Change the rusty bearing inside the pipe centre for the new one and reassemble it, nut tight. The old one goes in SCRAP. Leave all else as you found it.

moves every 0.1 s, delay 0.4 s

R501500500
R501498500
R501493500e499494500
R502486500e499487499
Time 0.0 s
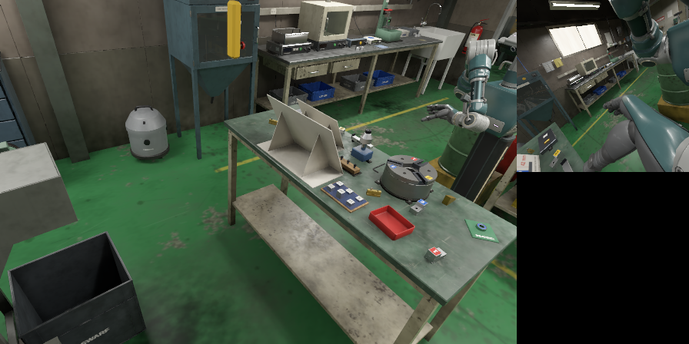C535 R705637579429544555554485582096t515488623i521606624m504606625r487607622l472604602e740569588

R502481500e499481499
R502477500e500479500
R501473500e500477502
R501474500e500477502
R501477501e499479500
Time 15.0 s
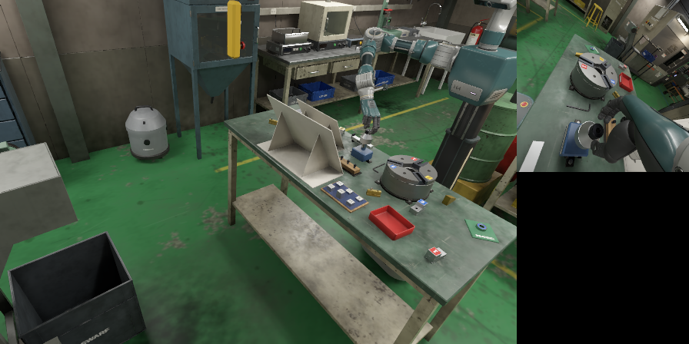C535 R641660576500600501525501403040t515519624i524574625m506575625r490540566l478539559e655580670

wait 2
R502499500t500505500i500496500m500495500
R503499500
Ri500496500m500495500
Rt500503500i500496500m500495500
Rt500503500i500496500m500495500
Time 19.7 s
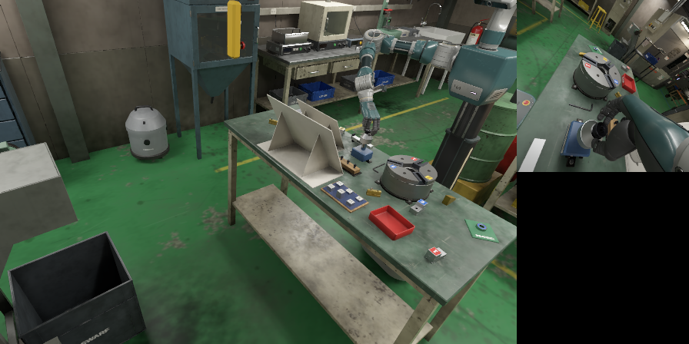C535 R642661576500600500524500403033t515523624i524571625m506570625r490540566l479539559e655582670

Rt500505500i500495500
Rt499500500i500495500m500495500
Rt500499500i500495500m500495500
Ri500495500m500495500
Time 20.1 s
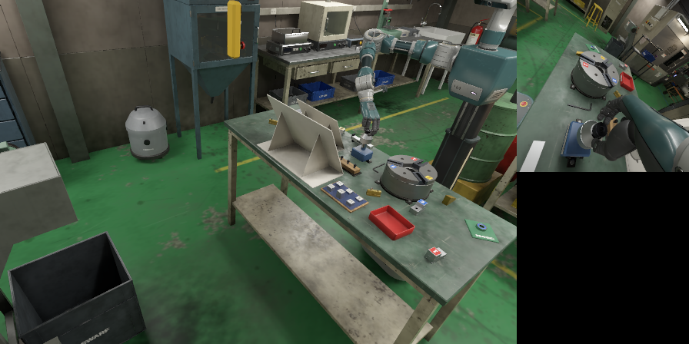C535 R641661576500600500524500403030t515524624i524570625m506569625r490540566l479539559e655582671

Rt500503500i500499500m500499500
Rt500509498i499498499m500499499r500500499l500501499
Rt501514497i499496498m500497498r500500497l501500497
Rt501514496i499494498m500495497l501500497
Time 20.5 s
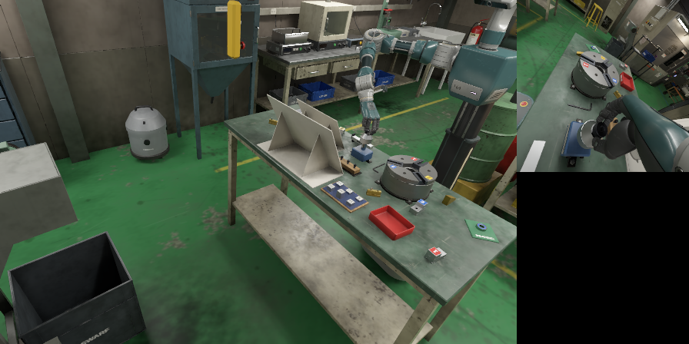C535 R641661576500600500524500403024t515524625i524564626m506563625r490540566l479539559e655582671

Rt501514497i499493498m500493498r500500497l501500497
Rt502523492i498488496m499488495r500500497
Rt504536485i497481493m499482492r500500497l500500498
Rt505541481i497479492m499480490r500500497l500500498
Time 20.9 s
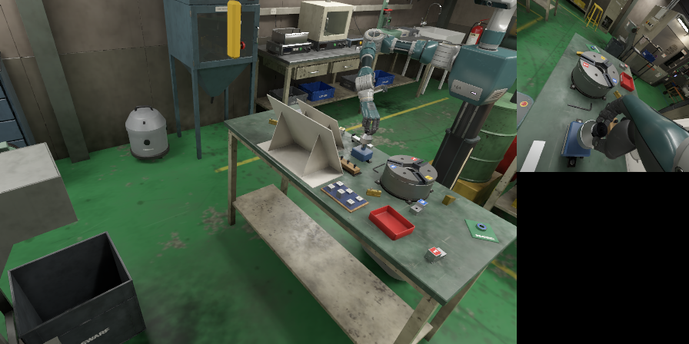C535 R641661576500600500524500403022t515527624i524564625m506564625r490540564l479539557e655582671

Rt505542480i497479491m499480490r500500497l500500498
Rt504539482i497481492m499481491l500501498
Rt503532487i498484494m500485493r499501498l500501498
R500500499500495500500t504536484i498482493m501484492
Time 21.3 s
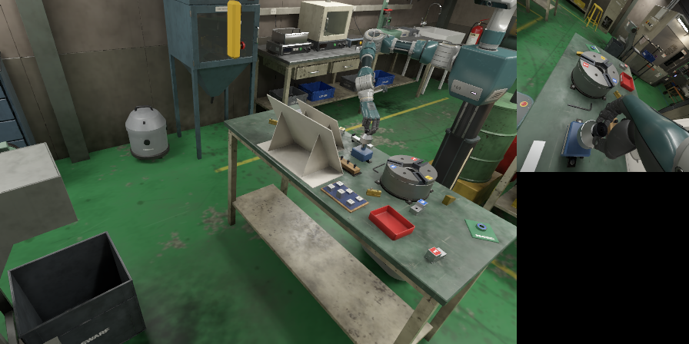C535 R641661576500600500524500403020t515528624i523562625m506563625r491540560l479539555e655582671

R501500499500488500500t503530488i499485495m501486494r500501498l500501499
R501500499501482500500t503532487i498484494r500501499
R501500499501480500500t504536485i497481493m501484493l500501499
R502500500500479500500t504538483i496480492m500484492r500502499e492503488
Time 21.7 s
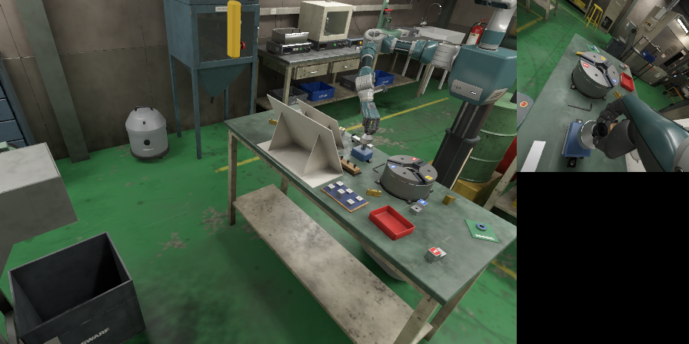C535 R642661576500600500525500403019t515528624i523562625m505562625r490541557l479540552e655582670

R503500500500479500500t506541480i496478490m500483491
R503500500500480500500i496477490m500484492
R502500500500480500500t505534485i496480492m500488494l500501500
R502500500501480500500t505533486i496481493m500489495
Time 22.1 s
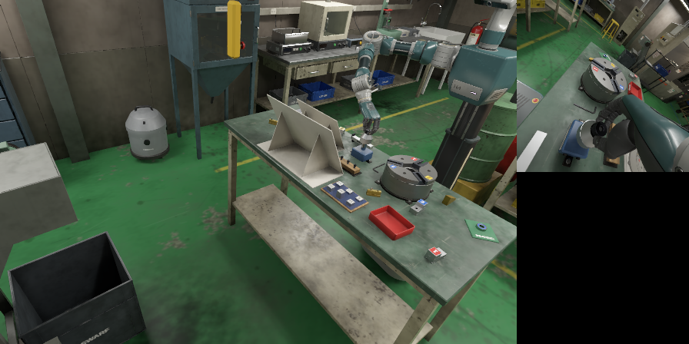C535 R641661576500600500549500413018t514529624i524563625m505560624r490542556l478541551e652584666

R502500500501480500500t506537483i496479491m500487494
R502500500500480500500t507540481i496476490m500485493
R502500501500479500500
R502500501500480500500
